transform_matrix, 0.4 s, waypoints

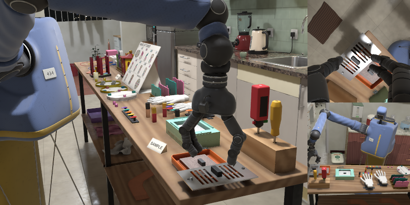R 856 -433 946, -5 0 -100, -96 27 4, 75, tips 0 -57 177, 15 42 172, -15 41 171. Base. Camera 950 -1260 1300, -27 93 -25, 96 27 -4
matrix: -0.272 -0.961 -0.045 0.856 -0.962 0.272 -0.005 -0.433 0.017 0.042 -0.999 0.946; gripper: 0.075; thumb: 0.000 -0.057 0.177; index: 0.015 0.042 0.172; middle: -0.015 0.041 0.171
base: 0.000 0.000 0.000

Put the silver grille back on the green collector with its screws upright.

matrix: -0.552 -0.832 -0.048 0.852 -0.833 0.553 -0.005 -0.439 0.031 0.037 -0.999 0.946; gripper: 0.042; thumb: 0.000 -0.038 0.162; index: 0.015 0.025 0.159; middle: -0.015 0.023 0.160
